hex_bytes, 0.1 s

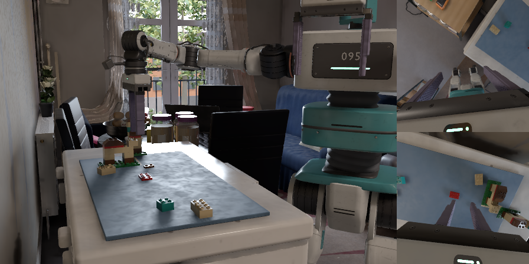R -184 216 1189, 0 100 0, -44 0 90, 46. L 292 31 910, 0 100 0, -88 0 47, 128. Base. Camera 371, 0 19 98, 100 0 0

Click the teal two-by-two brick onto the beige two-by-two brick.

82E6A08018027F37EAA45800800800800800800000800800800
